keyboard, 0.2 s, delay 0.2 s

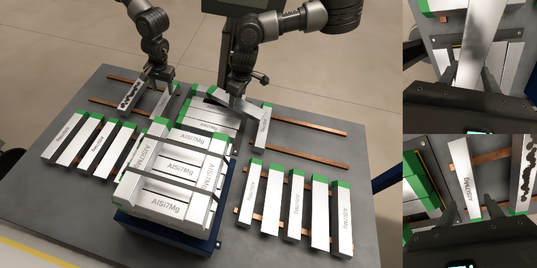R -149 683 682, 0 100 0, -95 0 30, 62. L 148 661 609, 0 100 0, -57 0 -82, 54. Base. Camera 788, 2 83 56, 100 -2 0

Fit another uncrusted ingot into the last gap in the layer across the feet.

L> a25 f2 w17 q6 x10
